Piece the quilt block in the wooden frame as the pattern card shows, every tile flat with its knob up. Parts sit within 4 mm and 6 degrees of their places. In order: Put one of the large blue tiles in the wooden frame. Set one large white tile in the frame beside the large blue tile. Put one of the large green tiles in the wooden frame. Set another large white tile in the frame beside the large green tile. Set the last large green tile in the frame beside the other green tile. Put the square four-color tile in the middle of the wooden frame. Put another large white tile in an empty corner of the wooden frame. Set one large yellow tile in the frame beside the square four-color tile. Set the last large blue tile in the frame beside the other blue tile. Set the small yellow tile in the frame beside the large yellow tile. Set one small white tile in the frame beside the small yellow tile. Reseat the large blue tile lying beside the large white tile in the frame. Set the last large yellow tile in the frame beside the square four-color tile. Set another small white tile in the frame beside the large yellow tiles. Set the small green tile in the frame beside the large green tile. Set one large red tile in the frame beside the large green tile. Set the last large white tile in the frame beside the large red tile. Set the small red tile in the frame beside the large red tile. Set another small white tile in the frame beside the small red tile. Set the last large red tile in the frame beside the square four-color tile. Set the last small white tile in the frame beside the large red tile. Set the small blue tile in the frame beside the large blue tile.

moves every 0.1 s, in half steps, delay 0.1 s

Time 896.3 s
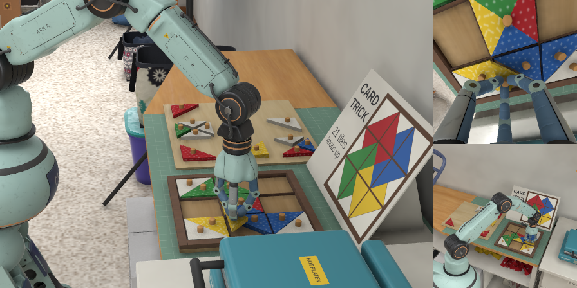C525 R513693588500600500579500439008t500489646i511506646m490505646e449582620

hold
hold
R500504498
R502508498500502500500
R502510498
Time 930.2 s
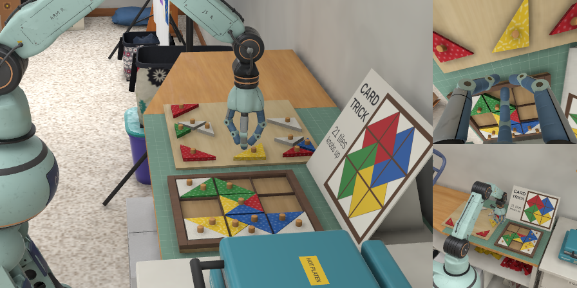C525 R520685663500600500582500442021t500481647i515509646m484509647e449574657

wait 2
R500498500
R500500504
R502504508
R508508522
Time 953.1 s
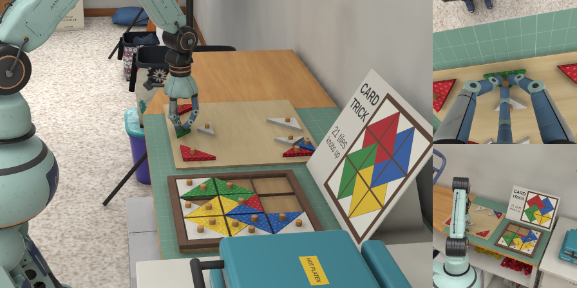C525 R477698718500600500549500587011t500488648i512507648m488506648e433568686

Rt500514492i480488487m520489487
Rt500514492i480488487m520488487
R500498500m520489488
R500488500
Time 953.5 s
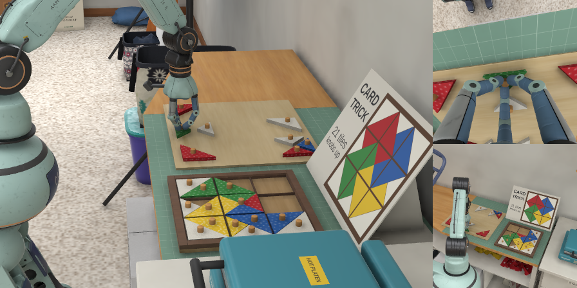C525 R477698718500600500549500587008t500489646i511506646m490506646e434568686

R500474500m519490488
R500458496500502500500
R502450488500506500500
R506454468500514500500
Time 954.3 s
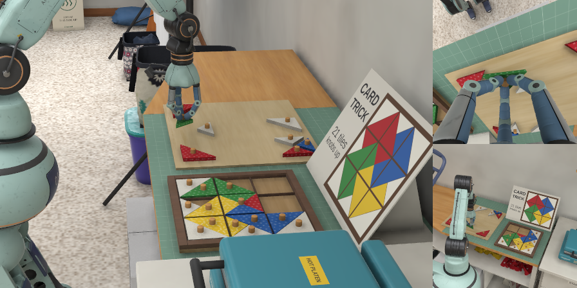C525 R480685703500600500568500574008t500489646i511506646m490506646e428559676

R518500380498554500500
R518500378498554500500
R520500380498552500500
R520500378498554500500
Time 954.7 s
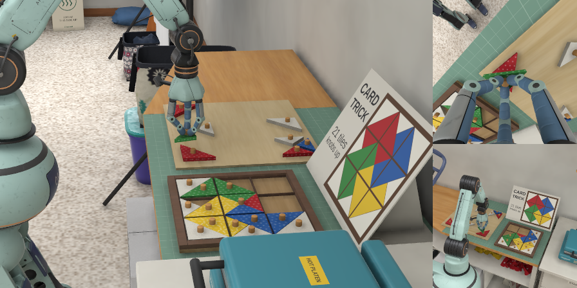C525 R484685677500600501591499542008t500489646i511506646m490506646e429557664

R520500380498554500500
R518500382498552500500
R518502382498552500500
R520502380498554500500
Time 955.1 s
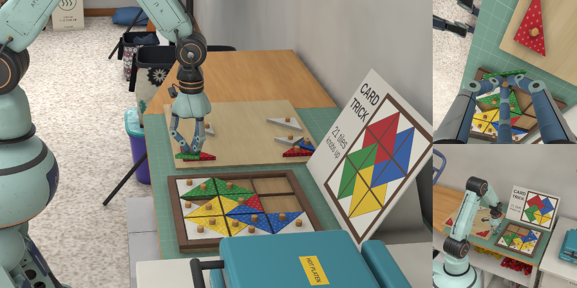C525 R488685651500600500600500503008t500489646i511506646m490506646e431557653

R520500380498552500500
R519502390498548500500
R515508402498544500500
R513514424498534500500
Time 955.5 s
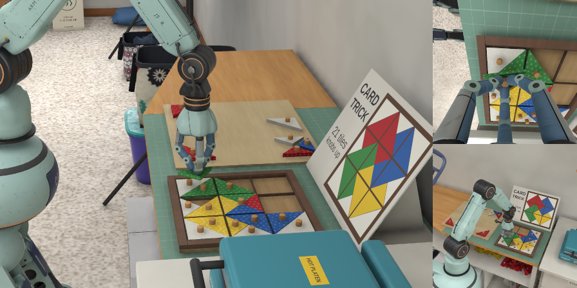C525 R492686626500600500594500465008t500489646i511506646m490506646e434560642

R509520448498524500500
R506524472498514498500
R502524486t500514492i481490488
R500520496500502500500
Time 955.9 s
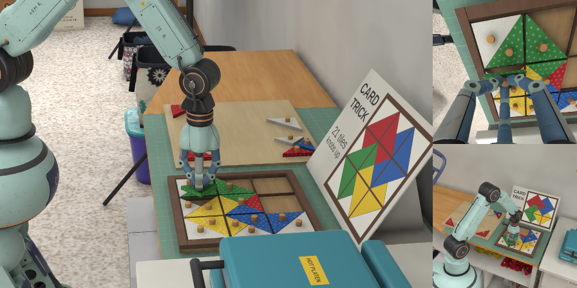C525 R493690616500600500587500451008t500489646i511506646m490506646e437564635

R500512500500500500500
R500506500
hold
R500502500
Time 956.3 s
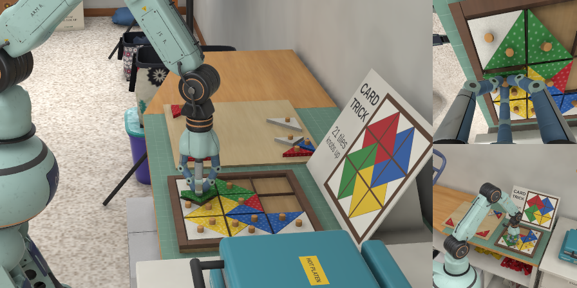C525 R493693615500600500587500450008t500489646i511506646m490506646e439565635

hold
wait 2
R502504502500498500500
R502508502500496500500
R500510502
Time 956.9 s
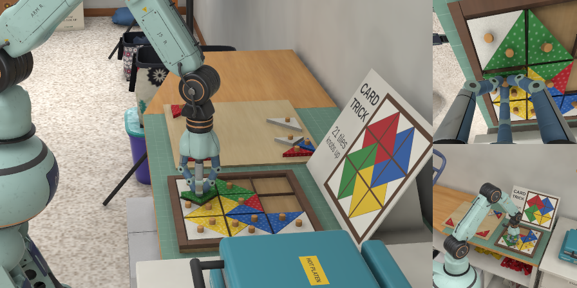C525 R493694616500600500587500451008t500489646i511506646m490506646e439566635

R500512500
R500512500
R500512500
R500510500
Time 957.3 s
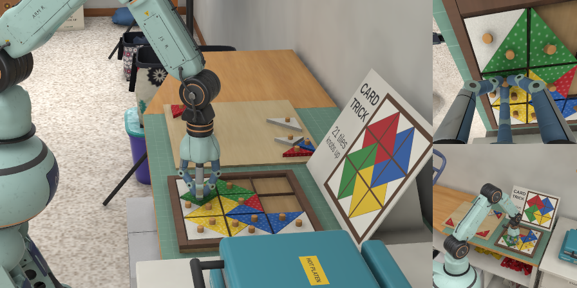C525 R494696616500600500588500452008t500489646i511506646m490506646e441567634

R500510500
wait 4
Rt500507497i490495495m510495495
Rt500501500i499500500m501500500
R500500500t500498500i502501500m498501500
Rt500496500i504502500m497502500
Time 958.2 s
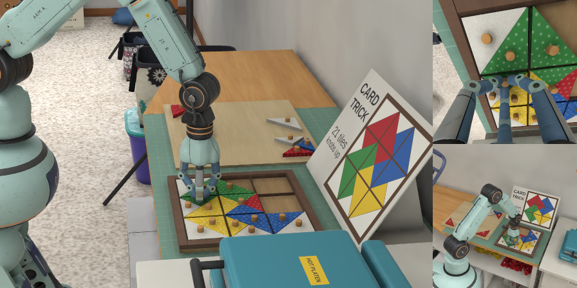C525 R494697616500600500588500452010t500488647i512507647m489506647e441568634

Rt500493499i505503499m494503499
Rt500493500i505503500m494504500
Rt500496500m495503500
Ri501501500m498501500
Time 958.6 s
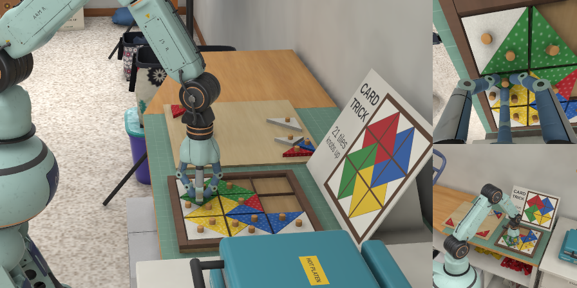C525 R494697616500600500588500452022t500481646i516509646m484509646e441568634

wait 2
R500494500
R500484500
R498474502
R498464506
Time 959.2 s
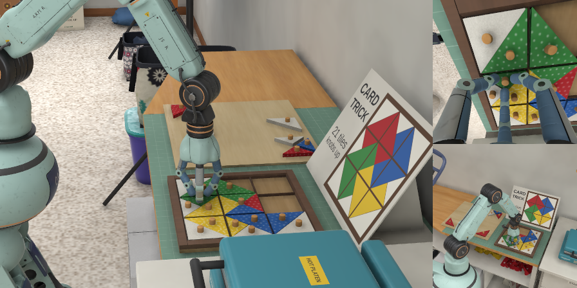C525 R494696616500600500588500452023t500481646i517510646m483510646e441567634

R498464522
R497470544
R493482570
R489492594
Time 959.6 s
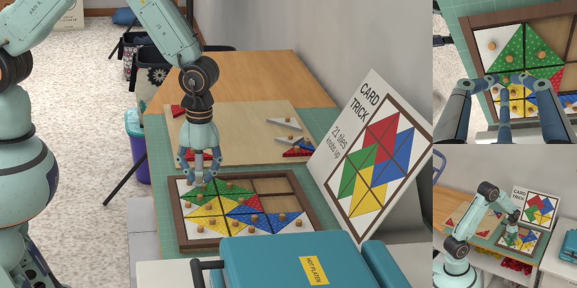C525 R493689621501600500588499452023t500481646i517510646m483510646e436562638

R487498610
R488500618
R488500620
R488500622
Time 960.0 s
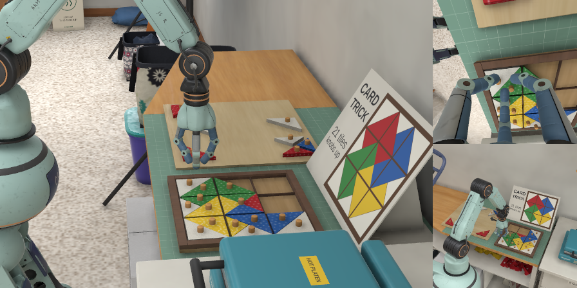C525 R490688643500600499588499452023t500481646i517510646m483510646e434559649

R488500616
R487500608
R491502588
R493506566
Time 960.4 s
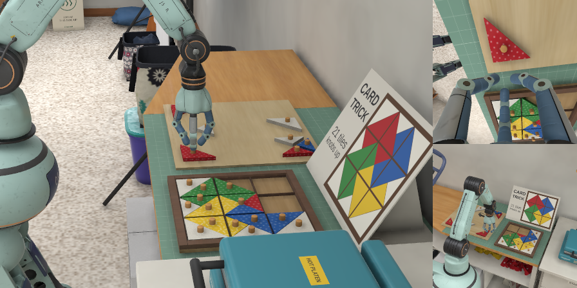C525 R488688669500600499588499452023t500481646i517510646m483510646e432559660

R497508542
R498508522
R498508508
R500508502
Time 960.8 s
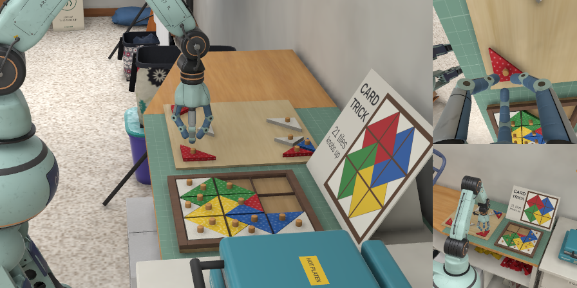C525 R487689679500600499588499452023t500481646i517510646m483510646e433560665

R500506500
R500504500
hold
R500502500
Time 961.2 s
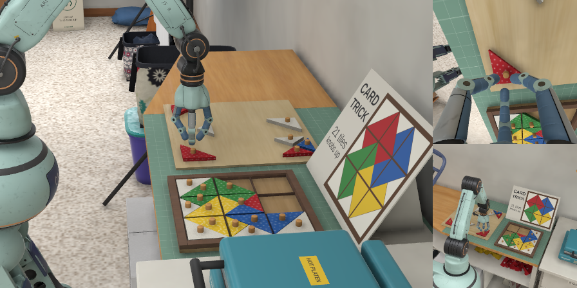C525 R487690680500600500588500452023t500481646i517510646m483510646e434561665

hold
hold
hold
R502508498
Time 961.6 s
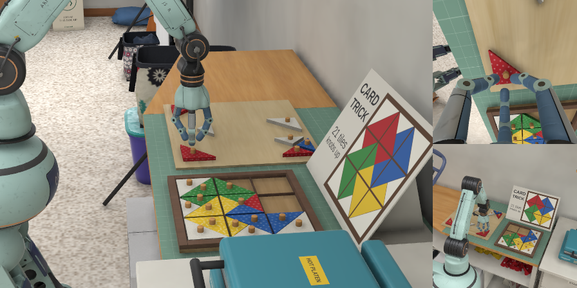C525 R487691680500600500588500452023t500481646i517510646m483510646e434561665

R502518498
R502526500
R502528500
R502524500
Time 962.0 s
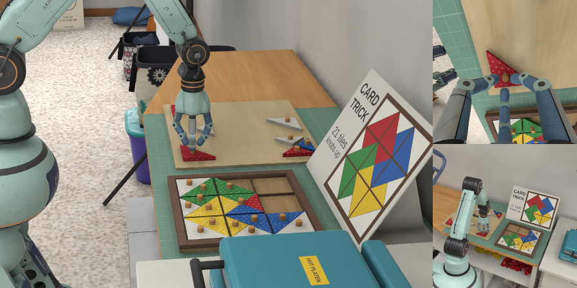C525 R487695679500600500588500452023t500481646i517510646m483510646e436563666

R500518500t500504500i497498500m504498500
hold
Rt500504500i497498500
Rt500504500i496498500m504498500
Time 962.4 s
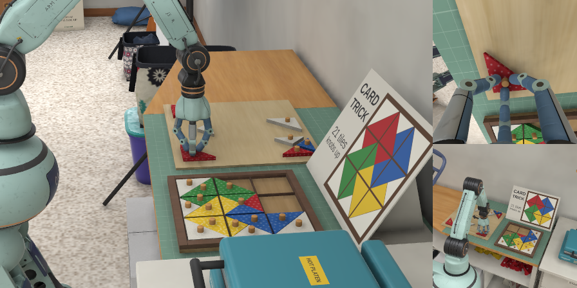C525 R487698679500600500588500452017t500484646i515509646m485508646e439565666

R500500500t500504500i496498500m504498500
Rt500504500i496498500m504498500
Ri501500500m504498500
Rt500503499i496497498m504498498
Rt500508495i489493493m511494493
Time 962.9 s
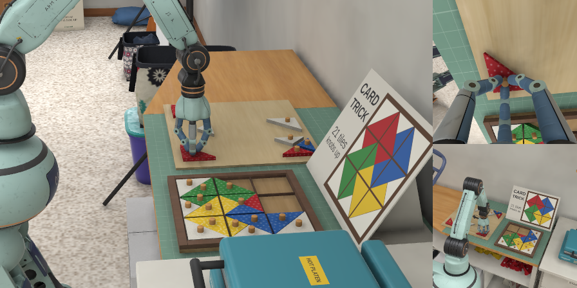C525 R487698679500600500588500452011t500487647i512507647m488507647e438565666

Rt500512493i483490489m516491489
R500498500t500510494i486493492m512493492
R500488500t500509495
R500474500
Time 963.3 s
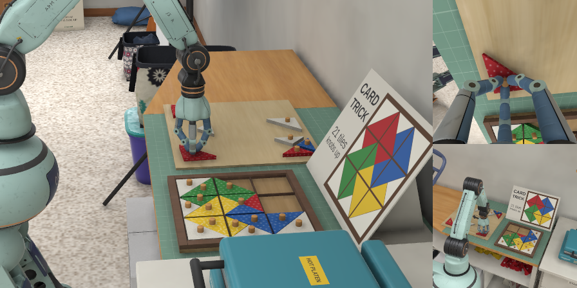C525 R487698679500600500588500452008t500489646i511506646m490506646e438565666

R504458496t500509495i486492492
R508450490t500510495m513493492
R524456478
R542468461i485492492m513492492
